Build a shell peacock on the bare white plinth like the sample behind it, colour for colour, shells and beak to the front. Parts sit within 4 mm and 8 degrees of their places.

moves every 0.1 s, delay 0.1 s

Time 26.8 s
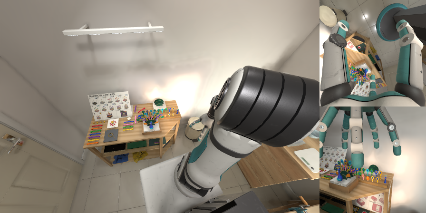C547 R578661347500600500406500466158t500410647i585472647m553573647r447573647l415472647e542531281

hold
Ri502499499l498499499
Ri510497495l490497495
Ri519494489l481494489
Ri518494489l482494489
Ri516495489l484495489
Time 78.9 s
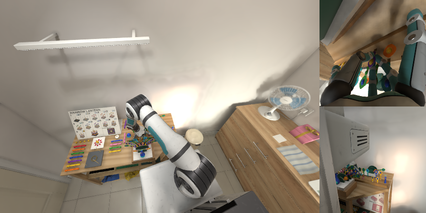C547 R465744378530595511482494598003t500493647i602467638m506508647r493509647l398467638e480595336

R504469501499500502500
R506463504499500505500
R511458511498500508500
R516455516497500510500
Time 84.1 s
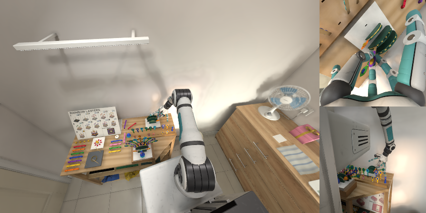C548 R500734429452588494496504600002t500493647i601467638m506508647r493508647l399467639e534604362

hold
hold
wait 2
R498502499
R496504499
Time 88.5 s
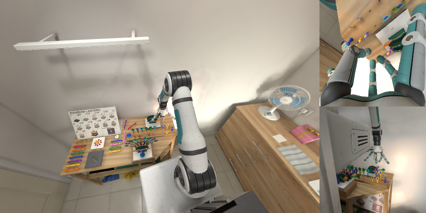C547 R509712406504600504488497599022t500481647i609465633m511515647r489516647l388464630e523568346

R503527479502498486500
R504528488502498489500
R504521495502499493500
hold
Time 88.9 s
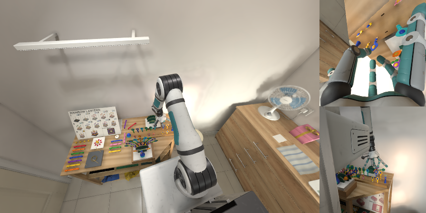C548 R511723399523597507484496599022t500481647i609465633m511515647r489516647l388464630e514573346

R501501499
hold
hold
hold
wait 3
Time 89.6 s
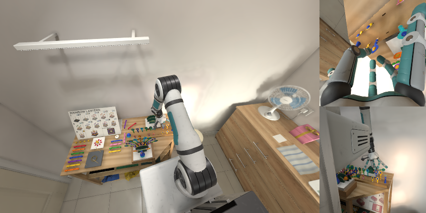C548 R511725399524597508484496599022t500481647i609465633m511515647r489516647l388464630e513575347

hold
R502499499
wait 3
R501507499
R502515499
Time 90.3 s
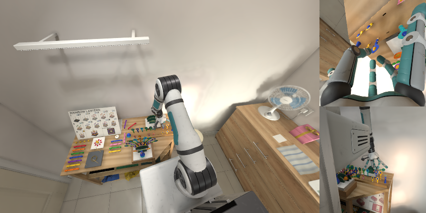C548 R511725399524597508484496599022t500481647i609465633m511515647r489516647l388464630e513575347

R502520500
R501520501
R501519500
R501516500
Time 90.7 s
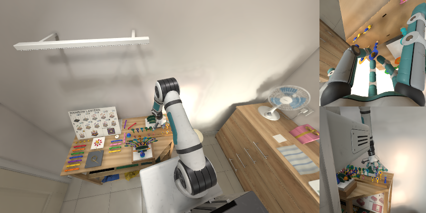C548 R511732399524597508484496599022t500481647i609465633m511515647r489516647l388464630e512581350

R501509499
R501503499
hold
Rt500502500m499499500r501499500l499499499
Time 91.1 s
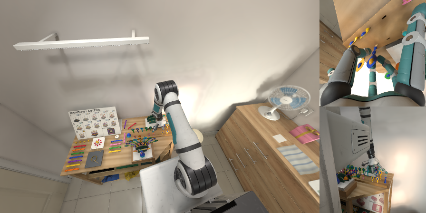C548 R511737399524597508484496599022t500481647i609465633m511515647r489516646l388464630e512585352

Rt500505500m497496500r503496500
Rt500505500
Rt500505500m497496500r503496500
Rt500505500m497496500r503496500
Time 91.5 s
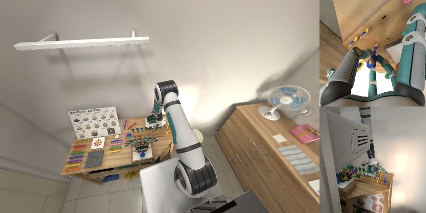C548 R511737399524597508484496599014t500486647i609465633m509512647r491513647l388463629e512585352

Rt500505500m497496500r503496500
Rt500505500m496496500r503495500
Rt500505500m496495500r503495500
Rt500505500m495494502r505494502
